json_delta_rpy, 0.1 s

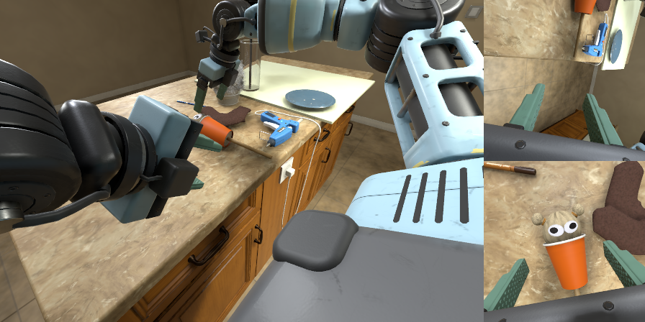R 613 -450 135, 39 7 -92, 18 -98 0, 96. L 374 -212 175, 16 -77 -61, -8 -63 77, 50. Camera 183 -67 363, 50 -61 -61, -77 -63 0

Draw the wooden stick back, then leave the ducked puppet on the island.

{"right": {"position": {"x": -1.5, "y": -0.4, "z": 9.9}}}
